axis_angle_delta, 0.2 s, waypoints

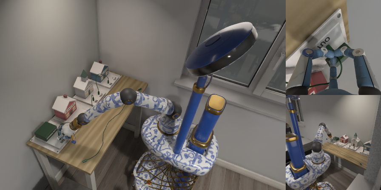R 650 425 59, 58 35 -73, 62 39 68, 0, tips 0 -6 130, 8 5 133, -9 5 133. Base. Camera -134 962 1277, 29 -67 -68, -88 -47 9

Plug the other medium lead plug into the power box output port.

position: -0.1 0.0 -0.2; rotation: -0.51 0.86 0.02 0.8; gripper: 0.7; thumb: 0.0 1.0 -0.8; index: -2.2 -1.2 -2.0; middle: 2.2 -1.2 -2.0
base: 0.0 0.0 0.0
